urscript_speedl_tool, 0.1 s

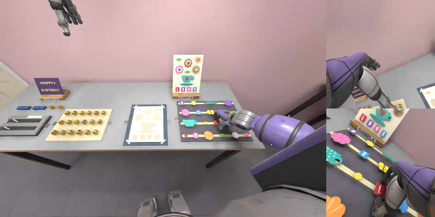R 332 588 353, 0 100 0, -1 0 100, 29, tips 15 17 107, 16 77 108, 6 43 75, -10 40 66. L -285 104 418, 0 100 0, 20 0 -98, 96, tips 15 12 123, 21 -106 124, 4 -106 125, -13 -107 122. Base. Head -11 52. Camera 596, 0 78 62, 100 0 0

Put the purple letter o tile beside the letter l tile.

speedl(in_tool([-0.001, -0.007, 0.002, 0.00, 0.00, 0.00]), a=5) # right
rq_move(225) # right
set_thumb([0.005, 0.030, 0.000]) # right
set_index([0.010, -0.035, 0.000]) # right
set_middle([0.000, 0.000, 0.000]) # right
set_ring([0.000, 0.000, 0.000]) # right
speedl(in_tool([0.000, 0.000, 0.000, 0.00, 0.00, 0.00]), a=5) # left
rq_move(0) # left
set_thumb([0.000, 0.000, 0.000]) # left
set_index([0.000, 0.000, 0.000]) # left
set_middle([0.000, 0.000, 0.000]) # left
set_ring([0.000, 0.000, 0.000]) # left
set_base([0.000, 0.000, 0.00])
set_head([0.00, 0.00])
